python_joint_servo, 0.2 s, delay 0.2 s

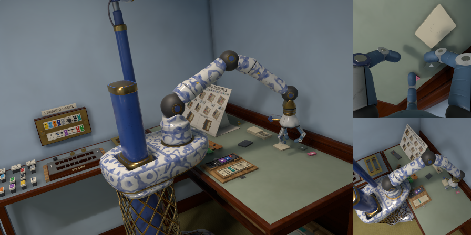R joints 9 58 -27 79 29 51 -42, 554 -243 62, -2 0 -100, 100 -5 -2, 47, tips 0 -32 133, 27 16 132, -27 15 132. Torso joints 583. Base. Camera -596 -1138 760, 48 81 -34, 83 -54 -13
arm.servo_j([0.164, 1.007, -0.473, 1.384, 0.512, 0.888, -0.732])
arm.gripper.move(0.047)
arm.move_thumb(0.000, -0.032, 0.133)
arm.move_index(0.027, 0.016, 0.132)
arm.move_middle(-0.027, 0.015, 0.132)
torso.move(0.583)
base.move(0.000, 0.000, 0.000)

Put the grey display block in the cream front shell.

arm.servo_j([0.190, 1.100, -0.470, 1.170, 0.500, 0.987, -0.674])
